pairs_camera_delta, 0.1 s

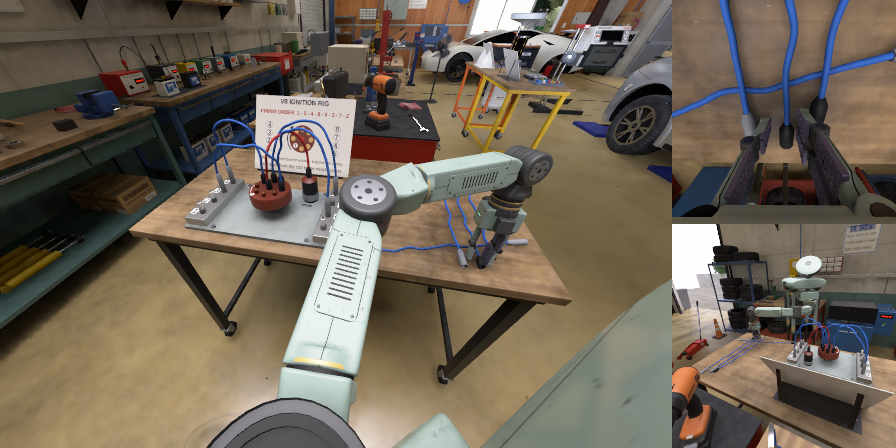R 385 82 615, -3 83 55, 98 13 -14, 32. Base. Head -29 41. Camera 1351, 0 -75 -66

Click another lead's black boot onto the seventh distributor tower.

position x=+0 y=-1 z=-1 grip=-32 | base forward=+0 left=+0 turn_left=+0.0 | head pan=+0.1 tilt=+0.0
